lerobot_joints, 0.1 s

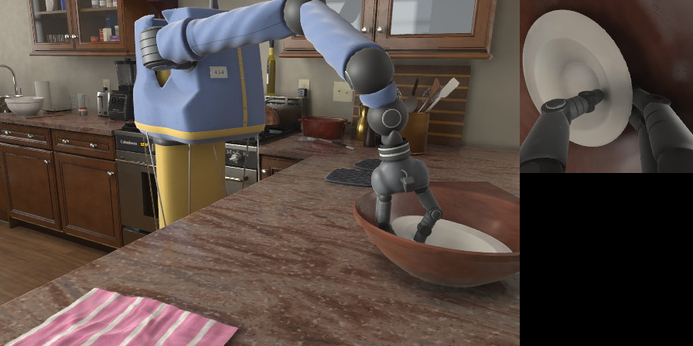R joints 103 -20 128 61 65 11 3, 1044 -181 65, 19 19 -96, -70 -66 -26, 11, tips 0 -16 175, 15 18 179, -15 17 179. Torso joints 767. Camera 1487 -969 425, -74 62 -25, 64 77 1
{"j1.pos": 102.6, "j2.pos": -19.6, "j3.pos": 127.7, "j4.pos": 61.2, "j5.pos": 64.5, "j6.pos": 10.6, "j7.pos": 3.0, "grip.pos": 7, "thumb_x.pos": 0.0, "thumb_y.pos": -16.0, "thumb_z.pos": 175.4, "index_x.pos": 15.2, "index_y.pos": 17.9, "index_z.pos": 178.8, "middle_x.pos": -15.2, "middle_y.pos": 17.4, "middle_z.pos": 178.6, "t1.pos": 767.3}

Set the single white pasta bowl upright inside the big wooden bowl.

{"j1.pos": 101.7, "j2.pos": -19.2, "j3.pos": 126.8, "j4.pos": 57.0, "j5.pos": 66.1, "j6.pos": 17.4, "j7.pos": 6.5, "grip.pos": 28, "thumb_x.pos": 0.0, "thumb_y.pos": -32.9, "thumb_z.pos": 176.4, "index_x.pos": 15.2, "index_y.pos": 32.9, "index_z.pos": 177.8, "middle_x.pos": -15.2, "middle_y.pos": 33.4, "middle_z.pos": 177.6, "t1.pos": 767.3}
